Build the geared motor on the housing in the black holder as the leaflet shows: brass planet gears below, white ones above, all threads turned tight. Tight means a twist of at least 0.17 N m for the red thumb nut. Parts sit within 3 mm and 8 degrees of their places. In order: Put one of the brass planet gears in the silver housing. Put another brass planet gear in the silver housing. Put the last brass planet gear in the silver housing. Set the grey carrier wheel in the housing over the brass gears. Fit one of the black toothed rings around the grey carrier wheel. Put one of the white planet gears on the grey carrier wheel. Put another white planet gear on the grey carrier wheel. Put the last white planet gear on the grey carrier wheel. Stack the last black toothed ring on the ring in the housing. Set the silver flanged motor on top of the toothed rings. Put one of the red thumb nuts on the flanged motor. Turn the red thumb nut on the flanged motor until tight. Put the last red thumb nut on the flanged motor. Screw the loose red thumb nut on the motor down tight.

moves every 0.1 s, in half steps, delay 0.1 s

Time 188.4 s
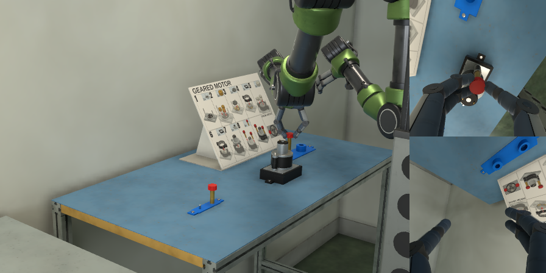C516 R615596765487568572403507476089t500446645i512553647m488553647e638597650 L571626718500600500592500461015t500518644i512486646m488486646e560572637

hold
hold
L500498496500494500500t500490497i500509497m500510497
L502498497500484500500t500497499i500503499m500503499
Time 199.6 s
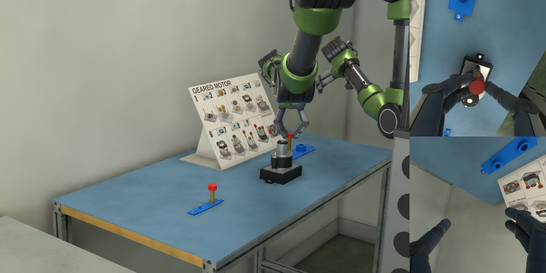C516 R615596765487568572403507476089t500446645i512553647m488553647e638597650 L571626718500600500591500458015t500518644i512485646m488485646e560571639

hold
L499498497500490500500
L499498497500462500500
L499498497502430501500
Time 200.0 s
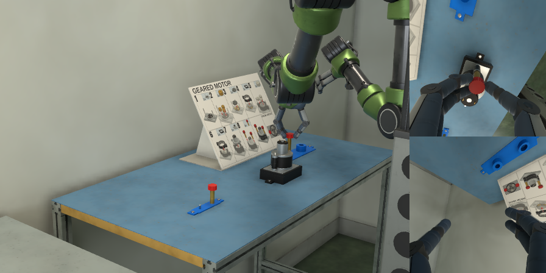C516 R615596765487568572403507476089t500446645i512553647m488553647e638597650 L571626718500600499592500462018t500519644i512484646m488484646e560571638

L499498497502406501500
L502498497503404499500t500500501m500501500
L502498497501432498500t500491498i500507498m500507498
Lt500482493i500513495m500513495
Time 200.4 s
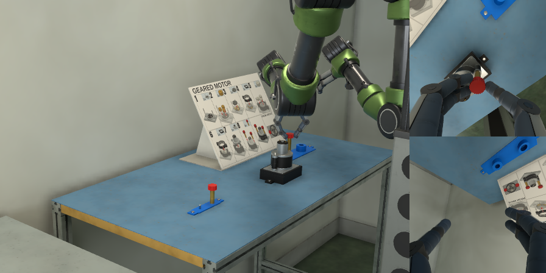C516 R615595764487568572403507476089t500446645i512553647m488553647e638597650 L571626718500600500599500513019t500520644i512484645m488484646e560578630

L501500498500492500500t500481491i500515494m500515494
L501498498500502500500t500481491i500516494m500516494
L501498498500504500500
L500498496500508500500t500482492
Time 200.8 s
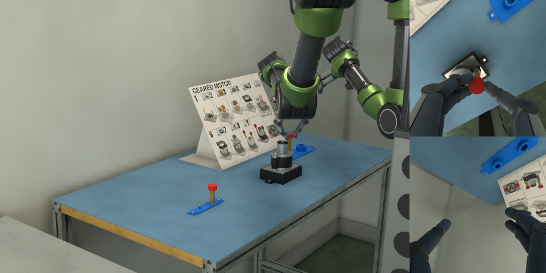C516 R615596765487568572403507476089t500446645i512553647m488553647e638597650 L571626718500600500598500520014t500517643i512485645m488485645e560579628

L500498496500526500500
L500498496501548498500
L500498496501564498500
L500498496501570498500
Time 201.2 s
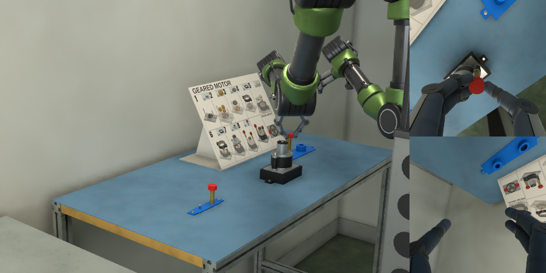C516 R615596765487568572403507476089t500446645i512553647m488553647e638597650 L571626718500600500600500502014t500517643i512485645m488486645e560578630

L499498497500570500500
L501498498500566500500i500518493m500512495
L500498500500548500500
hold
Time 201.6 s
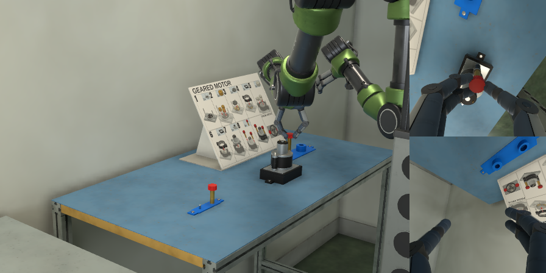C516 R614595764487568572403507476089t500446645i512553647m488553647e638597650 L571626717500600500593500463013t500517643i512484646m488489645e560573637

hold
Lm500510496
hold
Lt500486494i500515494m500507497
L502498501500498500500t500495498i500505498m500503499
L503498499500494500500t500501500i500499500m500499500
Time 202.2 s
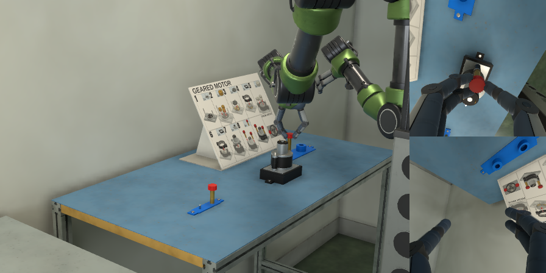C516 R615595764487568572403507476089t500446645i512553647m488553647e638597650 L571626717500600500591500458013t500517643i512484646m488489645e560571638

Lt500502500i500498500m500498500
Lt500503500i500497500m500497500
L502498501m500497500
Lt500501500
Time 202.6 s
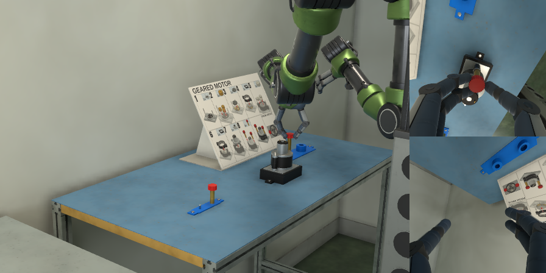C516 R614595764487568572403507476089t500446645i512553647m488553647e638597650 L571626717500600499592500460018t500519644i512481646m488487645e560571638

L500494500t500498500
L501492498502498501500t500498500
L499488497501484498500m500501499
L500486496500470500500
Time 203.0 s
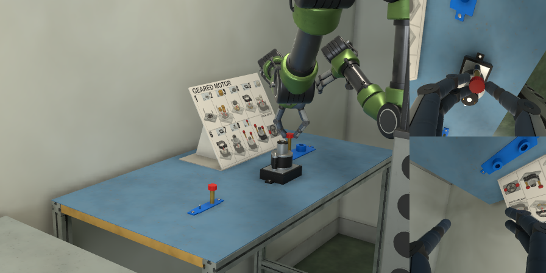C516 R615596765487568572403507476089t500446645i512553647m488553647e638597650 L571626718500600500592500460020t500519644i512480646m488484646e560571638

L499484497500458500500
L500482496500456500500t500503500i500497500m500497499
L493470489500466500500t500505501i500496500m500492500
L480460476502476501500t500505501m500492501
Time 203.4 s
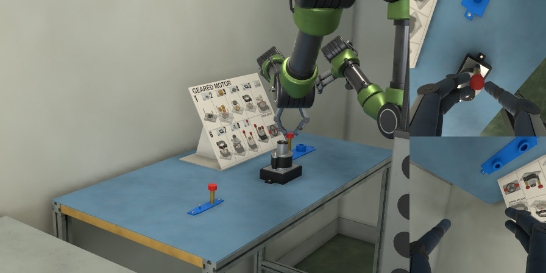C516 R615595764487568572403507476089t500446645i512553647m488553647e638597650 L571623717500600500598500480021t500520644i512479646m488484645e559574635

L456468449502478501500t500504502m500495502
L434490424500474500500i500499501m500497502
L419510407500466500500
L415522402500462500500t500501500i500499500
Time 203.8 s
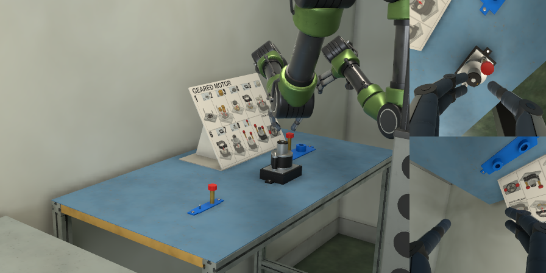C516 R615596765487568572403507476089t500446645i512553647m488553647e638597650 L565619711500600500600500496032t500525646i512476646m488476646e557580627

L415528402500458500500
L416530403500458500500
L417528406500456500500
L417528406500456500500
